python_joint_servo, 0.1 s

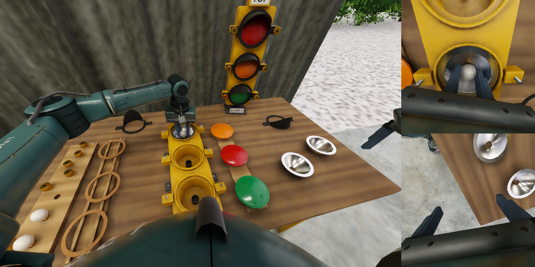R joints 145 95 -126 116 -85 109 -70, 319 -448 1026, 0 0 -100, 100 5 0, 110. L joints 83 23 -87 78 84 -90 55, 528 101 906, 0 0 -100, -1 100 0, 28. Torso joints 375. Base. Head 3 44. Camera 108 4 1307, 72 4 -69, 5 -100 0
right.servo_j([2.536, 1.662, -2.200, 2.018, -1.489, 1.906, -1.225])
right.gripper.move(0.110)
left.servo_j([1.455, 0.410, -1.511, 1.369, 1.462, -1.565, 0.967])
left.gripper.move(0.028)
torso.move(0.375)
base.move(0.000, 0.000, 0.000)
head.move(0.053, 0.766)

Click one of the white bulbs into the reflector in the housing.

right.servo_j([2.536, 1.658, -2.199, 2.016, -1.487, 1.906, -1.224])
left.servo_j([1.463, 0.415, -1.528, 1.373, 1.478, -1.555, 0.968])
left.gripper.move(0.019)
head.move(0.053, 0.765)
